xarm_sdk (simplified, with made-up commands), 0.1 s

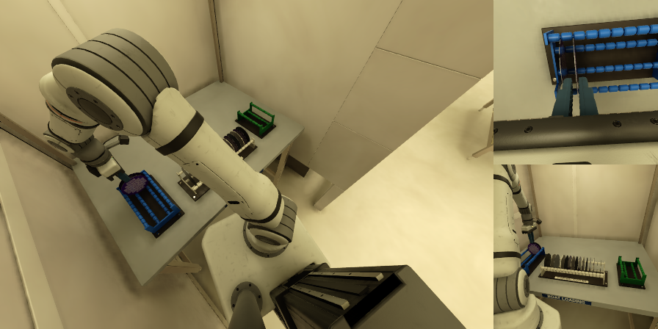R 454 382 146, 0 0 -100, -94 -34 0, 8. Camera -14 118 682, 48 -25 -84, -46 -89 0
arm.set_servo_cartesian([453.6, 381.8, 145.7, 179.8, -0.2, -70.1])
arm.set_gripper_position(62)

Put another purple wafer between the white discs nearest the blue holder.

arm.set_servo_cartesian([453.7, 381.9, 124.5, 179.9, 0.0, -70.2])
arm.set_gripper_position(70)
